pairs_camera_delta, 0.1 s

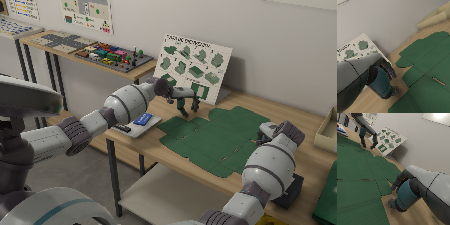R 393 142 1423, 2 67 74, -2 -74 67, 29, tips 22 34 153, 30 83 154, 6 83 154. L 104 -7 1672, 26 73 64, -79 53 -29, 28, tips 21 -35 153, 29 -83 154, 6 -84 154. Base. Camera 898, -1 -85 -52

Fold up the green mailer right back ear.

R: position x=+0 y=+2 z=+2 rotation rx=-0.1 ry=+0.0 rz=+0.1 grip=+1 thumb thumb_x=+0 thumb_y=-1 thumb_z=+0 index index_x=+0 index_y=+0 index_z=+0 middle middle_x=+0 middle_y=+0 middle_z=+0 | L: position x=+0 y=+6 z=+5 rotation rx=+0.0 ry=-0.1 rz=+0.0 grip=+3 thumb thumb_x=+1 thumb_y=+4 thumb_z=+0 index index_x=+0 index_y=+0 index_z=+0 middle middle_x=+0 middle_y=+0 middle_z=+0 | base forward=+0 left=+0 turn_left=+0.0
